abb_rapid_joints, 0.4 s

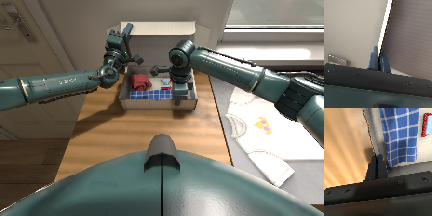R joints 65 18 -76 81 66 -92 -30, 491 -58 58, 0 0 -100, 100 0 0, 2. L joints 68 35 -93 87 -55 -49 34, 669 114 250, 93 -27 27, 27 -1 -96, 2. Torso joints 389. Base. Head 0 53. Camera 103 0 529, 60 0 -80, 0 -100 0
T_ROB_R: MoveAbsJ [65.5,18.2,-76.1,81.3,66.2,-92.2,-30.0], vmax, fine, tool0;
T_ROB_R: g_MoveTo 2.5;
T_ROB_L: MoveAbsJ [67.9,35.4,-92.7,87.0,-55.4,-49.3,33.9], vmax, fine, tool0;
T_ROB_L: g_MoveTo 2.1;
Set_torso [389.1];
Set_base [0.0,0.0,0.0];
Set_head [0.0,52.9];

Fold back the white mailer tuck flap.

T_ROB_R: MoveAbsJ [65.4,18.3,-76.1,81.2,66.3,-92.2,-30.1], vmax, fine, tool0;
T_ROB_R: g_MoveTo 0.0;
T_ROB_L: MoveAbsJ [63.5,26.3,-94.4,66.9,-80.2,-61.7,51.6], vmax, fine, tool0;
T_ROB_L: g_MoveTo 0.0;
Set_base [0.0,0.1,0.0];
